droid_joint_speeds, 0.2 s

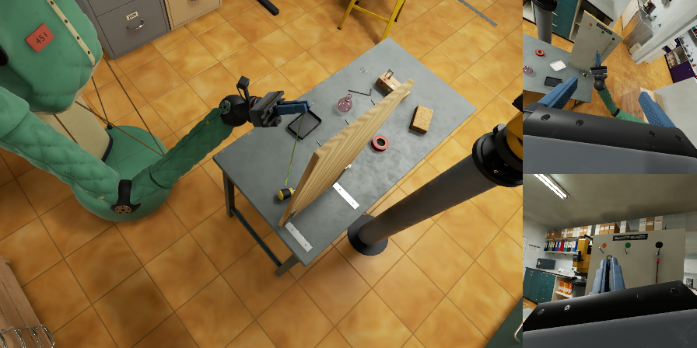R joints 27 6 -29 113 -68 -36 -139, 836 -47 409, 84 -7 54, -27 -91 31, 5. L joints 76 53 -18 125 -77 87 44, 565 244 713, 48 -71 -51, -61 -69 38, 110. Torso joints 650. Camera 810 -513 1022, -4 40 -92, 96 26 7

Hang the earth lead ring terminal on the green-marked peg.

[0.21, -0.22, 0.07, -0.12, 0.19, -0.53, -0.57, 1.00, 0.00, 0.00, 0.00, 0.00, 0.00, 0.00, 0.00, 0.00, 0.000]
